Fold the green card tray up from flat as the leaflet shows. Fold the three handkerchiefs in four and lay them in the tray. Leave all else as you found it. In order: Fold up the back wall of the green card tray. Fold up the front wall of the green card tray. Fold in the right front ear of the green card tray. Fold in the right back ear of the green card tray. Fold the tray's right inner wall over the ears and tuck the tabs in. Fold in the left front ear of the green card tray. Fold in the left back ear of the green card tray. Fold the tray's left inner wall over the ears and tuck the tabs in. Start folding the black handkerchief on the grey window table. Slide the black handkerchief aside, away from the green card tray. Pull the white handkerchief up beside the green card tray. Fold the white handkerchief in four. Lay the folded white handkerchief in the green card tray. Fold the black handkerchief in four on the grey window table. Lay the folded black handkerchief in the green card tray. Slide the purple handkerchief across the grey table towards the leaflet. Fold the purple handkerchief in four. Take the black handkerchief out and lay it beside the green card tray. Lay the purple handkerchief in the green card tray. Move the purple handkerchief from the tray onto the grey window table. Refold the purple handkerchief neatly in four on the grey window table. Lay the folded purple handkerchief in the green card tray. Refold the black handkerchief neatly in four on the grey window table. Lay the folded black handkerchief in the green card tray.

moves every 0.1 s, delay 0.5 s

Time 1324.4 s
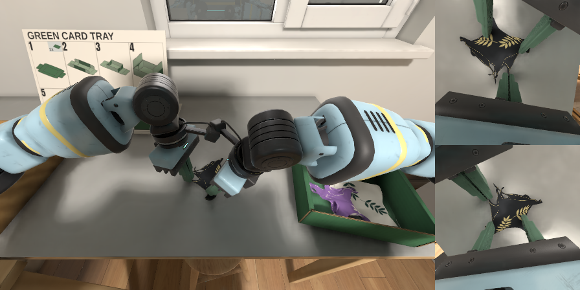C546 R499592306462589523553500585058e597549288 L482592308513599492462498407001e403553289 E500546

hold
hold
hold
L500499504500502501500
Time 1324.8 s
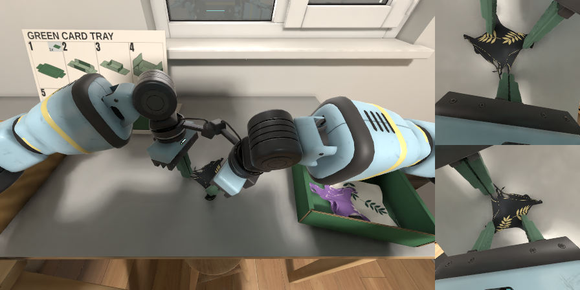C546 R499592306462589524553500585058e597549288 L481591311513599492458498409001e403552289 E500546

L501498506500504501500
L502498508500506500500
L502499508500506500500
L502500507500504500500
hold
L501501500
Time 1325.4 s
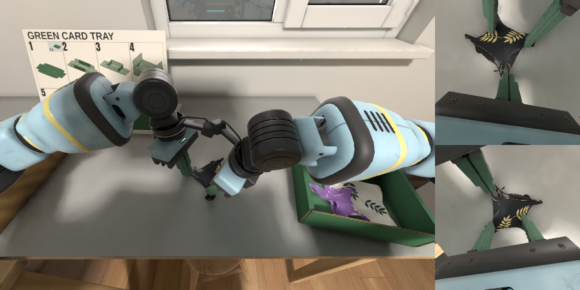C546 R499592306462589524553500585058e597549288 L481591312513599491456498410001e403552289 E500546

L502502497501500500510
L502502497500500500507
hold
L500501501
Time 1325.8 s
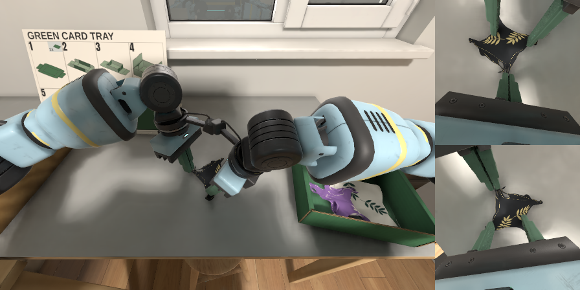C546 R499592306462589524553500585058e597549288 L482591315512599490450498414001e405552290 E500546

L500501501500500500505
hold
L500500501
L500497501
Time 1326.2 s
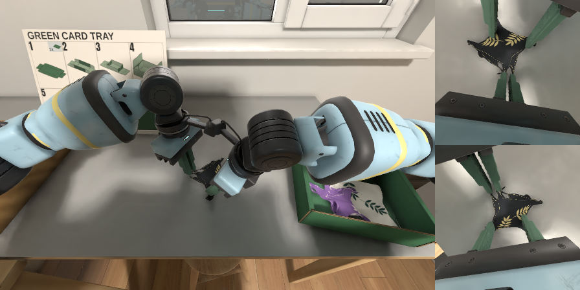C546 R499592306462589524553500585058e597549288 L483591313512599491450498413007e405552290 E500546

L500494501
L499490501
L498488502
L498493502
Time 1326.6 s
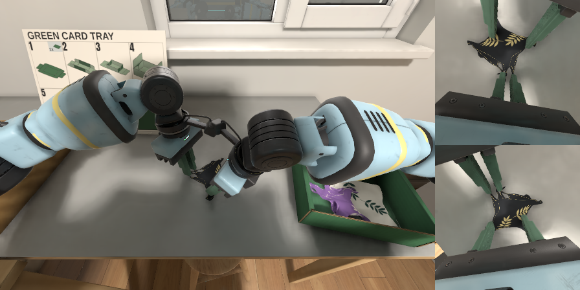C546 R499592306462589524553500585058e597549288 L483591313512599491450498413012e406552290 E500546

L499499501
hold
hold
R501510499 L499499501500498500503
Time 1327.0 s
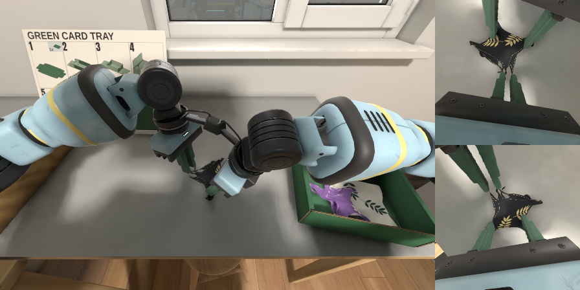C546 R499592306462589524553500585058e597549288 L483588313512599491450498414012e406551291 E500546

R501508499 L498498501500496499506
R501505499 L496496501499495499500
R501502499 L495495501499494498504
R500497499 L494493501499492498500
R500493499498500500497 L494493500499492498504
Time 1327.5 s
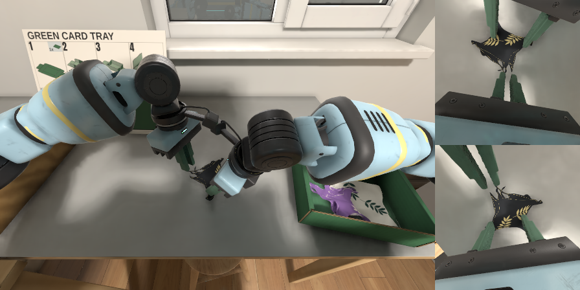C546 R499592306462589523553500585058e597549288 L482586314512599491450498413013e406550291 E500546

R501491501499499500500 L494494500499493498500
R503490502499498499494 L494494500499492498504e491496496
R506489504499496499500 L494495500499492498500e491494496
R507489505499493498496 L493495500500492498500e490497495
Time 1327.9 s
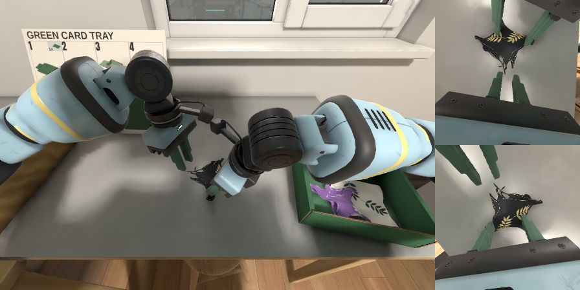C546 R500592306462590522553501585058e597548288 L480584314515598491458498409022e403549290 E500546

R508493504499490498500 L493495500500493498500
R508497504499487498496 L493495499499493498505
R509500504499486498500 L493495499499492498500
R509501504499486497497 L493496499500492498500
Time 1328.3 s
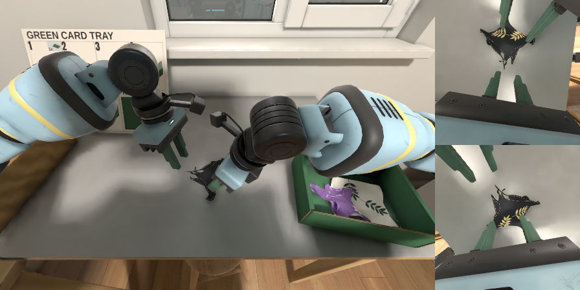C546 R500588306462591520551502586051e597546288 L478581314519598492469498405030e400548288 E500546

R509502504500486497500 L493496499500492498500
R509503504500486497496 L493496500500493498504
R509503503499486498500 L493496499499493498500
R508502503499486498500 L492497499499493498500
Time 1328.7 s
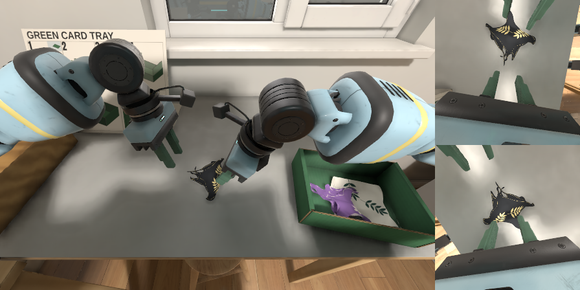C546 R504585308462592512536502593043e599545287 L474579314523597493480498402035e395548286 E500546

R507501503499489498500 L494498500500494499500
R505501502500492498500 L496498500500495499500
R503501501500496499500
R500501500500499500497 L499500500
